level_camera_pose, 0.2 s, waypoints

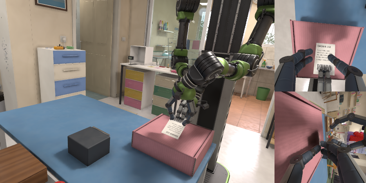R 221 313 717, -55 38 -75, -22 -93 -31, 0, tips 0 -6 145, 12 7 147, -12 8 146. L 190 285 640, -2 100 0, -81 -1 59, 39, tips 0 29 145, 12 -28 147, -12 -27 146. Base. Camera 1188, 2 28 96, 100 -8 0
R555578429445538425478407469000t500500500i500500500m500500500 L548571410498600500419499559039t500500500i500500500m500500500 B500500500

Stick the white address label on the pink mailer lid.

R556582430449549429471413461000t500506498i500494498m500496498 L544579413496600500419497559039m500501500
